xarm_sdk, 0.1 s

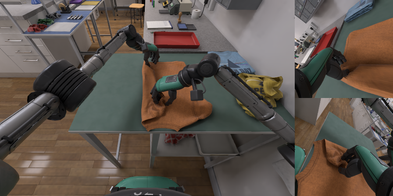R 420 -62 926, 0 2 -100, 31 95 2, 27, tips 15 26 125, 21 68 126, 4 67 125, -13 68 121, -28 70 109. L 695 -26 922, 6 -8 -99, -57 82 -10, 26, tips 15 -26 124, 21 -67 125, 4 -68 125, -12 -68 122, -27 -70 109. Base. Head 0 45. Camera 124 0 1314, 63 0 -78, 0 -100 0
right.set_servo_cartesian([420.3, -61.8, 926.4, 178.7, -0.2, 162.1])
right.set_gripper_position(237)
right.move_thumb(15.0, 25.9, 124.7)
right.move_index(21.4, 68.0, 125.6)
right.move_middle(4.3, 67.3, 124.9)
right.move_ring(-12.5, 67.8, 121.4)
right.move_little(-27.9, 70.0, 109.5)
left.set_servo_cartesian([694.7, -25.6, 922.4, -174.0, 0.3, -145.2])
left.set_gripper_position(232)
left.move_thumb(14.8, -26.4, 124.3)
left.move_index(20.8, -67.4, 125.2)
left.move_middle(3.6, -67.7, 125.5)
left.move_ring(-12.4, -67.6, 121.8)
left.move_little(-27.4, -69.6, 109.4)
base.move(0.0, 0.0, 0.0)
head.move(0.0, 45.0)

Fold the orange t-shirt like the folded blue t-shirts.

right.set_servo_cartesian([420.5, -62.3, 928.0, 178.7, -0.2, 162.1])
right.set_gripper_position(234)
right.move_thumb(15.0, 25.1, 124.7)
right.move_index(21.1, 67.8, 125.2)
right.move_middle(4.4, 68.4, 125.4)
right.move_ring(-12.5, 69.0, 121.4)
right.move_little(-27.9, 71.1, 109.5)
left.set_servo_cartesian([694.0, -25.6, 924.9, -174.0, 0.3, -145.2])
left.set_gripper_position(238)
left.move_thumb(15.0, -25.4, 124.5)
left.move_index(20.7, -68.0, 125.7)
left.move_middle(3.7, -68.8, 125.5)
left.move_ring(-12.4, -68.6, 121.8)
left.move_little(-27.2, -69.9, 109.4)
base.move(0.1, -0.1, 0.0)
head.move(0.0, 44.9)
